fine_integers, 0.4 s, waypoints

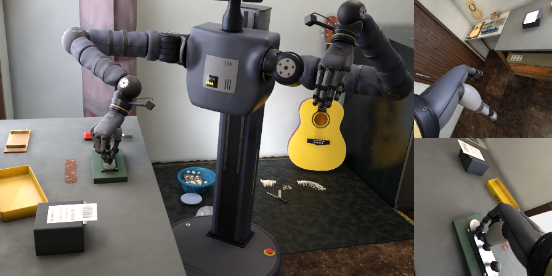R 505 -176 63, 0 0 -100, 99 -16 0, 6, tips 15 32 124, 16 61 125, 6 44 71, -10 40 62, -21 40 56. L 374 410 346, 0 0 -100, -100 0 0, 96, tips 15 12 123, 21 -106 124, 4 -106 125, -13 -107 122, -28 -104 102. Camera 1607 669 740, -83 -39 -40, -45 89 6
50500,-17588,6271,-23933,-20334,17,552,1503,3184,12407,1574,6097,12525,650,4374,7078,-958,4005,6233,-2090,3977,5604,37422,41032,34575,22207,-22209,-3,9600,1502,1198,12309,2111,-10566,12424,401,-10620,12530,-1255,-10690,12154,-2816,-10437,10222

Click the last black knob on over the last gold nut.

50525,-17549,6689,-23934,-20340,11,0,1708,4789,11917,1829,4478,11963,654,4381,6637,-953,4049,5801,-2095,4036,5303,37414,41051,34564,22254,-22162,-3,9600,1502,1198,12309,2111,-10566,12424,401,-10619,12530,-1256,-10690,12154,-2816,-10436,10222
